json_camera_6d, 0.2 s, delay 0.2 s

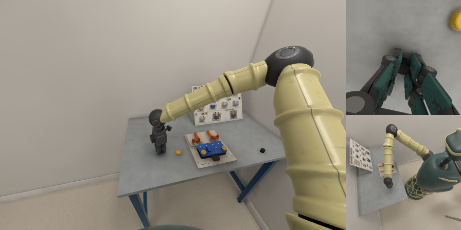R -72 205 676, 0 82 57, 47 50 -73, 16. Base. Camera 576, 0 -82 -57
{"arm": {"position": [-0.072, 0.205, 0.676], "rotation": [0.883, -0.264, 0.388, 0.469, 0.501, -0.727], "gripper": 0.016}, "base": [0.000, 0.000, 0.000]}

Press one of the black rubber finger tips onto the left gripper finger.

{"arm": {"position": [-0.061, 0.185, 0.669], "rotation": [0.890, -0.256, 0.376, 0.455, 0.506, -0.733], "gripper": 0.000}, "base": [0.000, 0.000, 0.000]}
